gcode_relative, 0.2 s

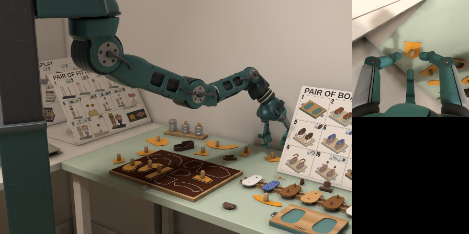R 704 165 825, 13 5 -99, -78 62 -7, 46, tips 0 -31 153, 27 16 153, -27 16 152. Base. Camera -130 -1195 1349, 32 91 -27, 94 -33 -1

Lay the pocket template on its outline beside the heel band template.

G91 G1 X0.1 Y0.1 Z-8.0 A0.0 B0.0 C0.0 S45.8
